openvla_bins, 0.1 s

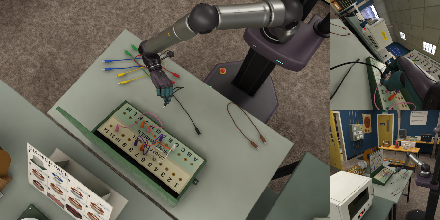R 7 -44 1346, 5 89 46, 52 37 -77, 0, tips 15 36 124, 16 58 125, 6 45 63, -10 43 56, -22 41 51. Base. Camera 2192, -1 -32 -95

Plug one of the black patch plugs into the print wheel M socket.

116 125 127 129 152 143 0 128 128 128 128 128 128 128 128 128 128 128 128 128 128 128 128 128 128
